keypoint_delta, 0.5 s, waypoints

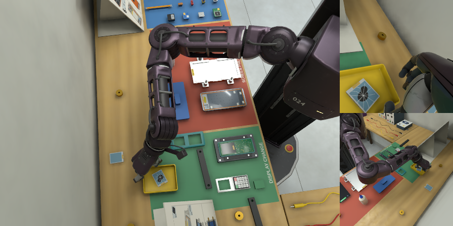R -70 851 141, 7 99 -8, -74 0 -67, 29, tips 13 11 91, 13 68 92, 5 36 62, -8 34 55, -17 33 50. Base. Camera 901, -1 93 37, 100 1 0

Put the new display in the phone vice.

R433499525473501535522501496t500500500i500500500m500500500r500500499l500500500 B500500500
